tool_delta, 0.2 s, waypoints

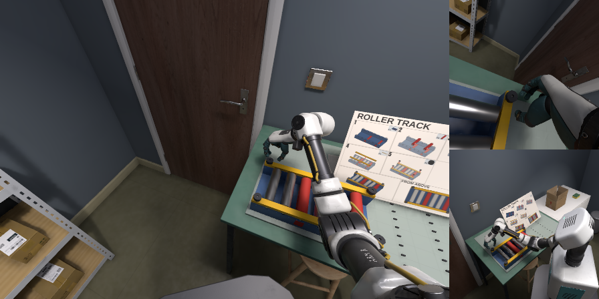R 198 557 522, -1 100 -1, -79 0 61, 32, tips 15 23 124, 24 71 125, 6 70 125, -10 40 66, -22 39 59. Base. Camera 653, 0 71 71, 100 0 0

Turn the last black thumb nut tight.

R522517500500499500499t500500500i499499500m500500500r500500500l500500500 B500500500
